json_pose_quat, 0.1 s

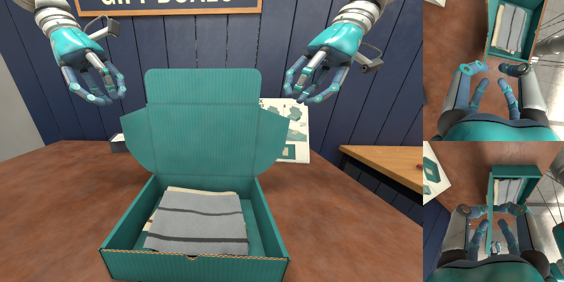R 489 -191 306, 4 44 -90, -68 66 30, 28, tips 0 -21 123, 20 0 123, 0 21 123, -21 0 123. L 500 229 303, -1 -43 -90, -56 -75 36, 28, tips 0 21 123, 21 0 123, 0 -21 123, -20 0 123. Base. Head 0 22. Camera 169 0 329, 93 0 -37, 0 -100 0
{"right": {"position": [0.489, -0.191, 0.306], "rotation": [0.100, -0.355, 0.907, 0.204], "gripper": 0.028, "thumb": [0.000, -0.021, 0.123], "index": [0.020, 0.000, 0.123], "middle": [0.000, 0.021, 0.123], "ring": [-0.021, 0.000, 0.123]}, "left": {"position": [0.500, 0.229, 0.303], "rotation": [0.212, 0.933, -0.287, 0.058], "gripper": 0.028, "thumb": [0.000, 0.021, 0.123], "index": [0.021, 0.000, 0.123], "middle": [0.000, -0.021, 0.123], "ring": [-0.020, 0.000, 0.123]}, "base": [0.000, 0.000, 0.000], "head": [0.001, 0.383]}

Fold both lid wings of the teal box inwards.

{"right": {"position": [0.496, -0.189, 0.302], "rotation": [0.104, -0.357, 0.902, 0.217], "thumb": [0.000, -0.021, 0.124], "index": [0.021, 0.000, 0.123], "middle": [0.000, 0.020, 0.123], "ring": [-0.020, 0.000, 0.123]}, "left": {"position": [0.509, 0.229, 0.297], "rotation": [0.224, 0.914, -0.330, 0.073], "thumb": [0.000, 0.022, 0.123], "ring": [-0.021, 0.000, 0.123]}}
